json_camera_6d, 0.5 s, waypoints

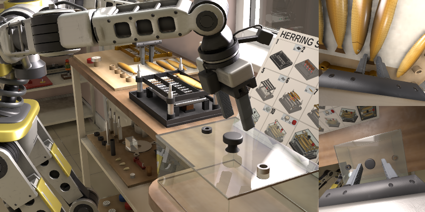R 145 20 850, 30 83 47, 44 32 -84, 55. L -51 -185 1862, -2 89 45, -90 19 -40, 27. Base. Camera 539, -3 -93 -37
{"right": {"position": [0.145, 0.020, 0.850], "rotation": [0.847, -0.462, 0.264, 0.437, 0.320, -0.841], "gripper": 0.055}, "left": {"position": [-0.051, -0.185, 1.862], "rotation": [0.444, 0.414, -0.794, -0.896, 0.187, -0.403], "gripper": 0.027}, "base": [0.000, 0.000, 0.000]}

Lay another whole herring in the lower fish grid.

{"right": {"position": [0.144, 0.020, 0.850], "rotation": [0.847, -0.462, 0.264, 0.437, 0.320, -0.841], "gripper": 0.055}, "left": {"position": [-0.051, -0.185, 1.862], "rotation": [0.444, 0.414, -0.795, -0.896, 0.187, -0.403], "gripper": 0.016}, "base": [0.000, 0.000, 0.000]}
